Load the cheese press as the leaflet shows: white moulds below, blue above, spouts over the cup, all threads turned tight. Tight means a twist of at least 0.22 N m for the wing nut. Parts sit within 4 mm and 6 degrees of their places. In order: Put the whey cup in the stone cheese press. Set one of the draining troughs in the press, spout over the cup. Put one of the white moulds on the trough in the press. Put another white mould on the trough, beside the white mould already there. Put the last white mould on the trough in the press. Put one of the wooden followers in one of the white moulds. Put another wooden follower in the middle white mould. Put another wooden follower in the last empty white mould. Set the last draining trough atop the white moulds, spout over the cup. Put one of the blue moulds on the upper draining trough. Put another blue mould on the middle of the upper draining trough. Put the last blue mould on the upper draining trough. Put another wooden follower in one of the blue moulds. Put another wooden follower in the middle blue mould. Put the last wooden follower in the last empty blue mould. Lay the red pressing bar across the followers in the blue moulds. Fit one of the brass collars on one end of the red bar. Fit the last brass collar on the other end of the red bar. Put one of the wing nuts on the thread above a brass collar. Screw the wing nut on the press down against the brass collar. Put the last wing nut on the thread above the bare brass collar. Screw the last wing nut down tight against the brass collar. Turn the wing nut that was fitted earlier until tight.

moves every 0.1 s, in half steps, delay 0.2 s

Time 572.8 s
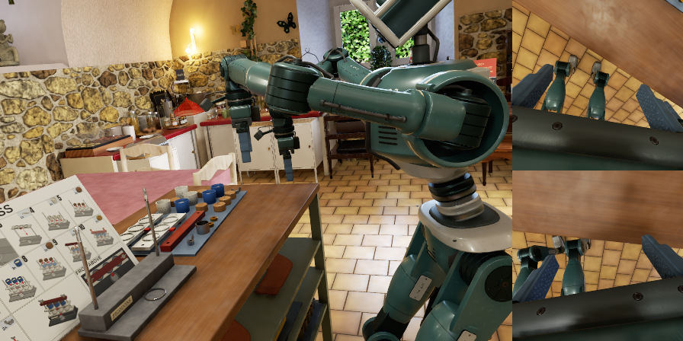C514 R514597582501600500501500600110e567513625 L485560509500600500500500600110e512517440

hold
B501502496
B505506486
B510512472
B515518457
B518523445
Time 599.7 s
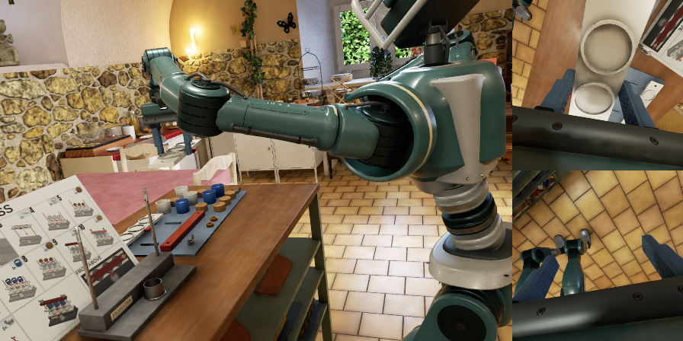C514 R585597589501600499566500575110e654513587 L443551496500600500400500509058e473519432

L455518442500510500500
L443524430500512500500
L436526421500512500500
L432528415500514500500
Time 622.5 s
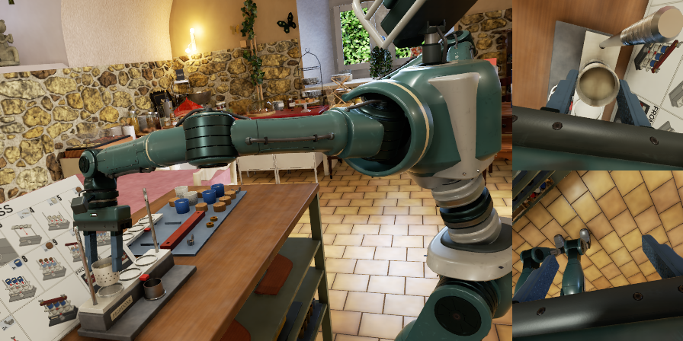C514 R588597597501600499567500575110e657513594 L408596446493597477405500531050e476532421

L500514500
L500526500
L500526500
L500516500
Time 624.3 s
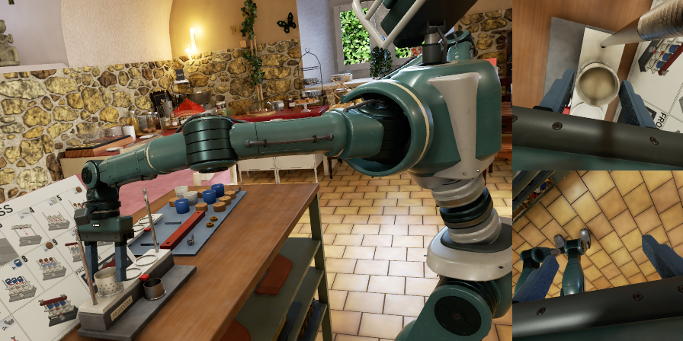C514 R588597597501600499567500575110e657513594 L408602446493597477405500531061e475534422

L503408488500512500500
L502396479500518500500
L504392471500522500500
L506392459500524500500
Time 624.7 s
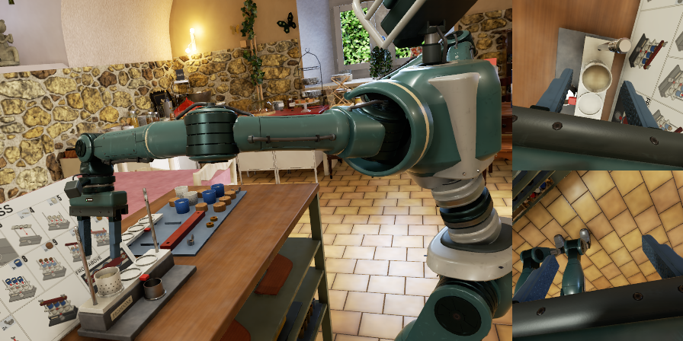C514 R588597597501600499567500575110e657513594 L408585444491597477407500537063e477529418

L508404449498524499500
L510432435498518499500e521488461
L512466431498512499500e522500457
L509492443
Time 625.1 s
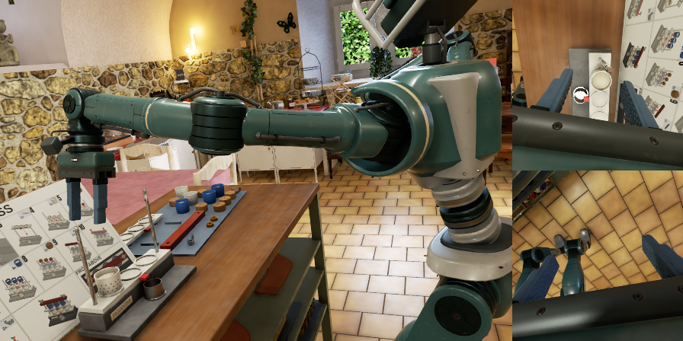C514 R588597597501600499567500575110e657513594 L409564435487597480415500552063e480525412

L507504464500502500500
L503504482
hold
hold
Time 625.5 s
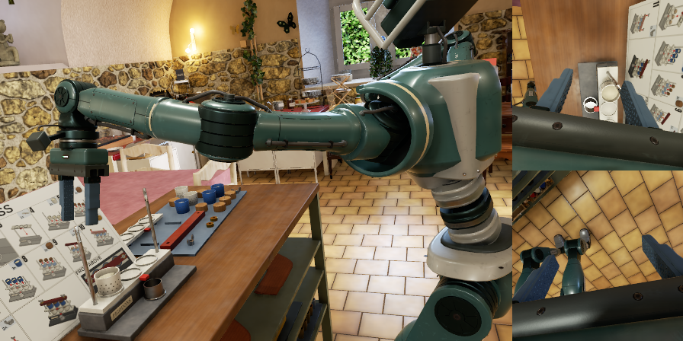C514 R588597597501600499567500575110e657513594 L411562425486597480417500556063e484526404

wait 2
B501500499
B505497494
B512493483
B522488470
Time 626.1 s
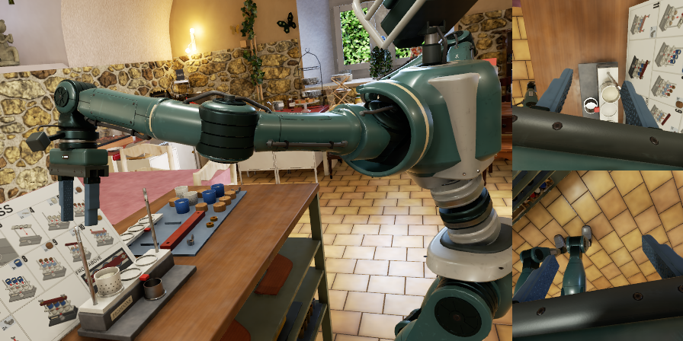C514 R588597597501600499567500574110e657513594 L411562425486597480417500556063e484526404

B531483457
B539477446
B545473437
B550469430
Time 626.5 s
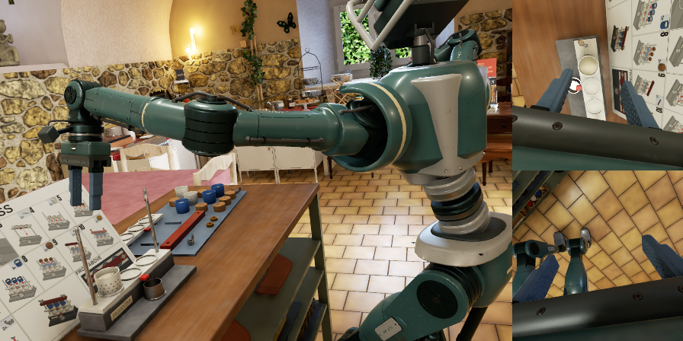C514 R596597608501600500574500568110e663513598 L403562454485597482423500563063e476526422

B553467425
B555466422
B556465419
B556465420
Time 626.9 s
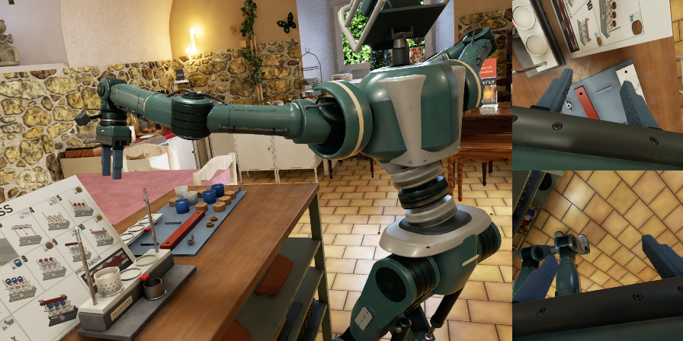C514 R616597629500600499586500551110e679513605 L396562518481597485437500578063e461526469

B553466424
B549469430
L500500496 B545472436
B538477446
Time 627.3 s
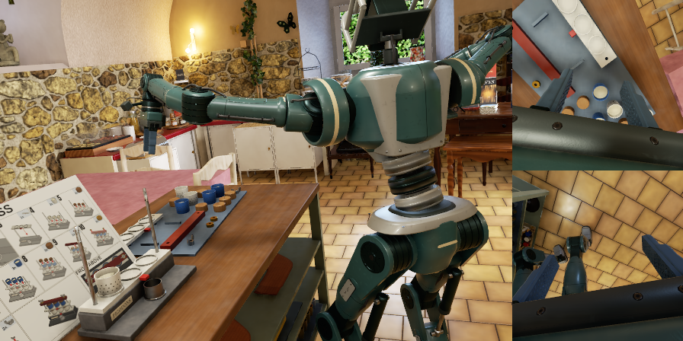C514 R644597647500600499595500530110e700513610 L404562589478597489456500590063e457526527

B531482457
B522488469
B514493480
hold
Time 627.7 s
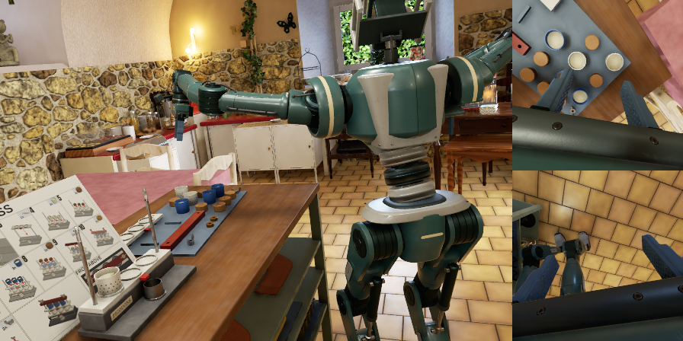C514 R664597656500600499599500516110e715513610 L419562633477597493470500595063e462526568

hold
hold
hold
hold
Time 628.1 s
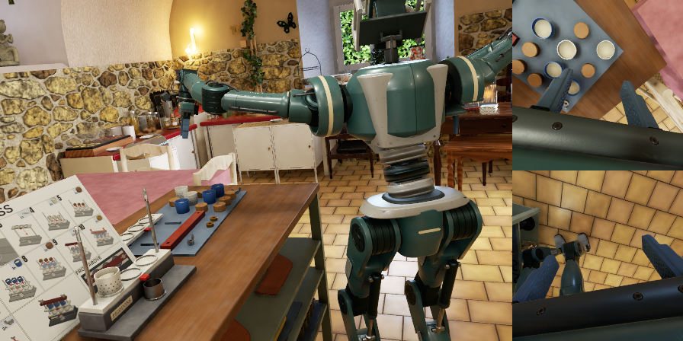C514 R667597656500600499599500514110e718513609 L421562639477597493472500596063e463526577

hold
hold
L495518502
L490540504
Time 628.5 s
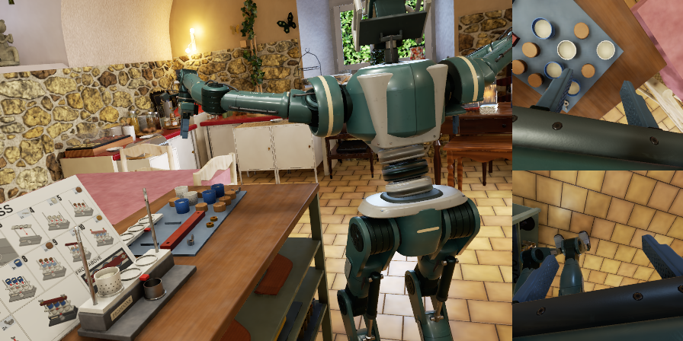C514 R667597656500600499599500514110e718513609 L421562639477597494473500596063e463526576

L483562504
L481576505
L477586508
L476590510500498500500
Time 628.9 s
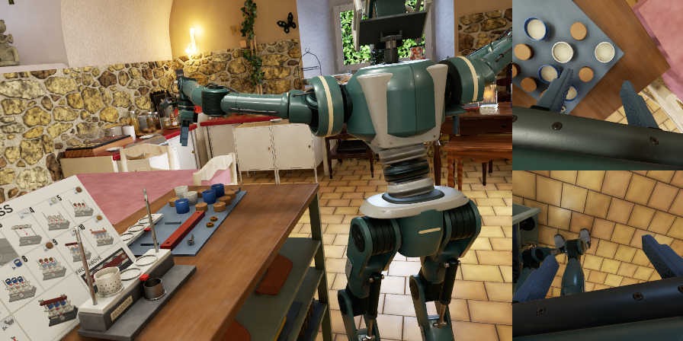C514 R667597656500600499599500514110e718513609 L418572640477597493472500596063e463528577

L476594510
L475594507
L478582506
L482568506
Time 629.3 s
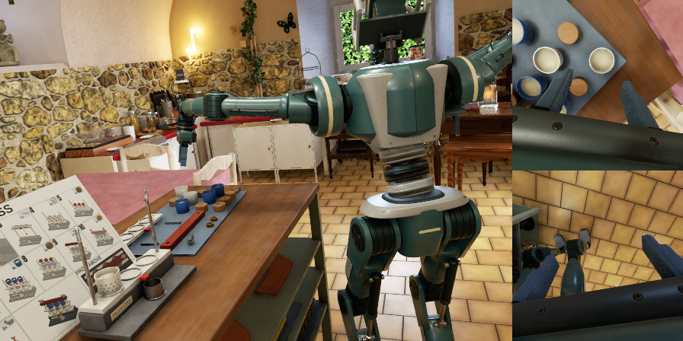C514 R667597656500600499599500514110e718513609 L414591642477597493472500596063e463532580

L489548506
L492532503
L495514502
hold
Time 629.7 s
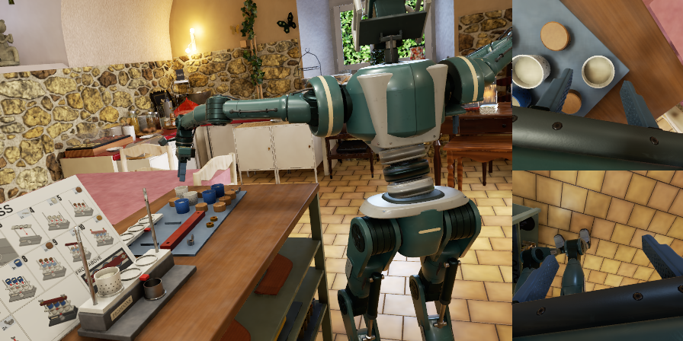C514 R667597656500600499599500514110e718513609 L410603643477597493471500596063e464536585

hold
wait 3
L501500498
hold
hold
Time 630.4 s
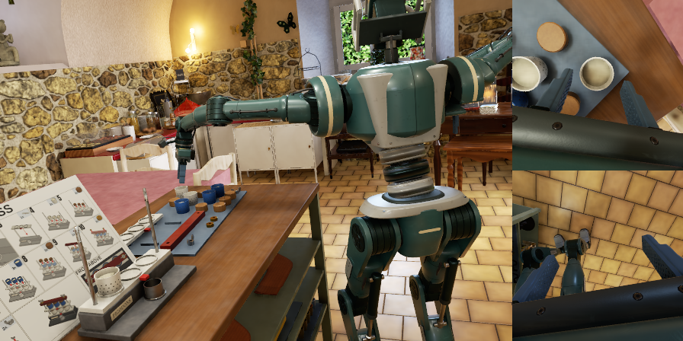C514 R667597656500600499599500514110e718513609 L410605643477597493472500596063e464537586

hold
L496514500
L492528499501498498500
L492536499
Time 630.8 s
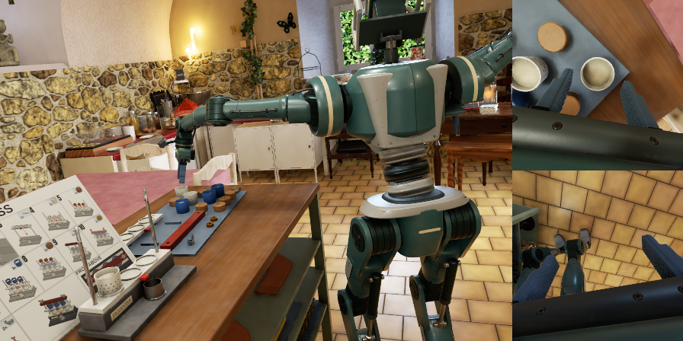C514 R667597656500600499599500514110e718513609 L410605643477597493472500596063e464537586

L496536500
L497532501
L500526500
L500516500
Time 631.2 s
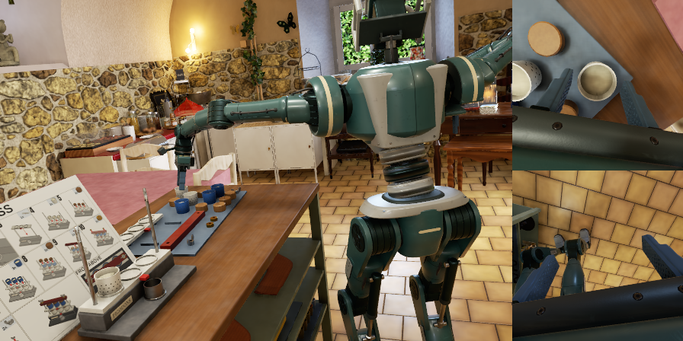C514 R667597656500600499599500514110e718513609 L408612643477597493471500596063e465540588

L500510500
hold
hold
hold
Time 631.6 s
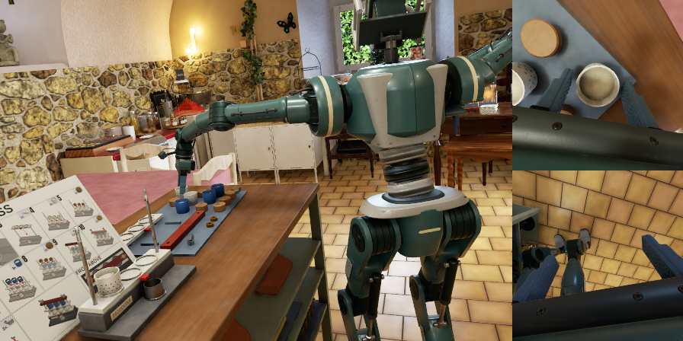C514 R667597656500600499599500514110e718513609 L408615643477597493471500596063e465541589

L500500500500500500479
hold
hold
hold
hold
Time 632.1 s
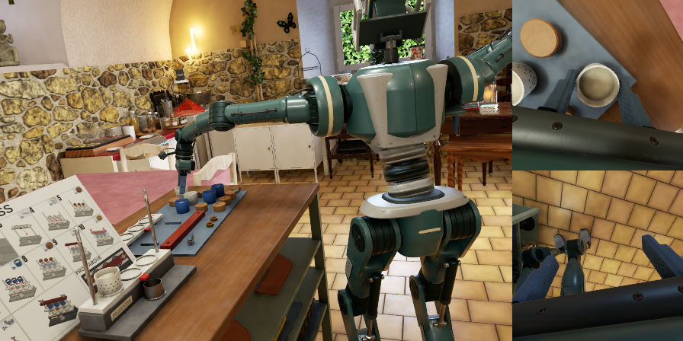C514 R667597656500600499599500514110e718513609 L408615643477597493471500596054e465541589

hold
hold
L500500500500500500490
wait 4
L500478500
L500454500
L500426500
L501412498
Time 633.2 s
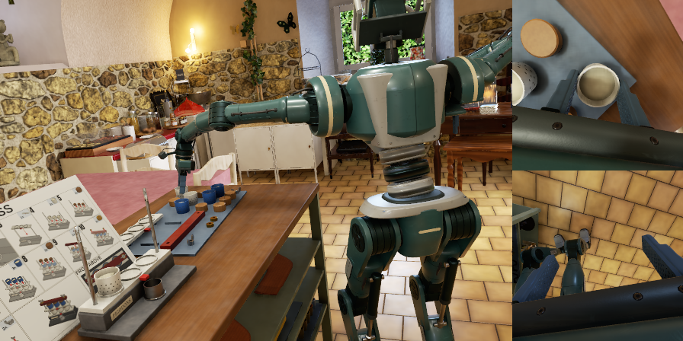C514 R667597656500600499599500514110e718513609 L408614643477597493471500596050e465541589

L500398500
L500392500
L500388500
L501390498499500502500
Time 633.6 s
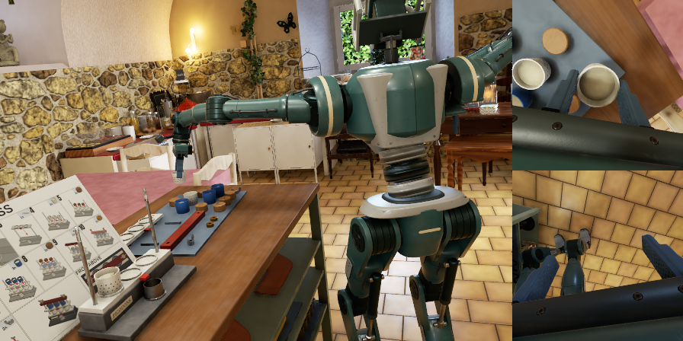C514 R667597656500600499599500514110e718513609 L408597643477597494471500596050e464535585

L501388498
L503392497
L517414490
L531440478e495480465
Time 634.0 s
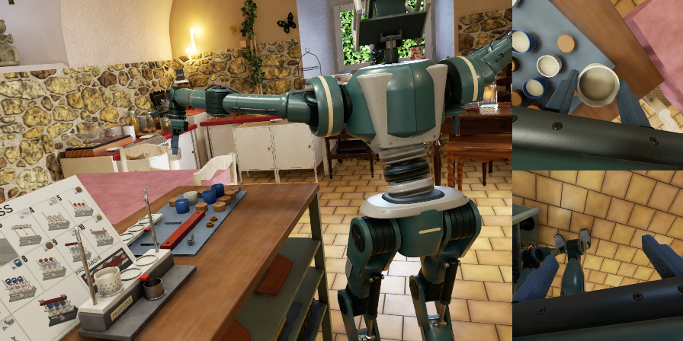C514 R667597656500600499599500514110e718513609 L408573642477597494471499596050e465528586

L538468473
L537488474
L523500486
hold
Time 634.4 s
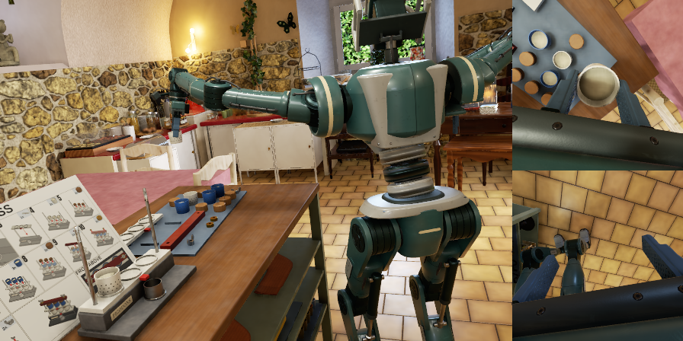C514 R667597656500600499599500514110e718513609 L414560639476597494471499596050e464524580

hold
hold
B500500501
B499501508
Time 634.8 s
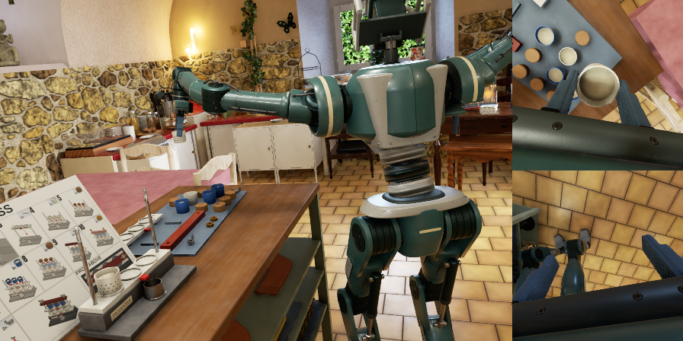C514 R667597656500600499599500514110e718513609 L417560637477597493471500596050e464526577

B497502521
B495504537
B494506551
B493507562
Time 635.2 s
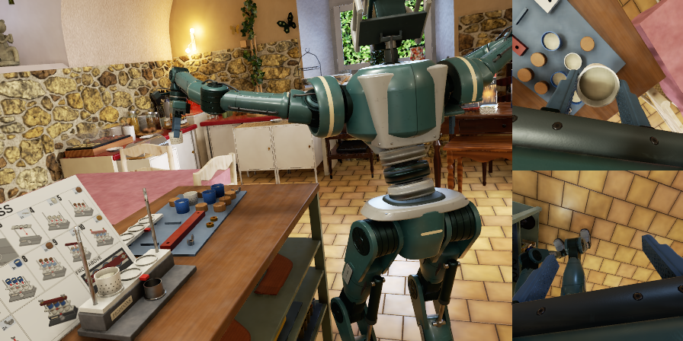C514 R663597658500600499598500517110e716513612 L414560629477597492467500595050e463526573

B492507570
B492507573
B492507574
B492507572
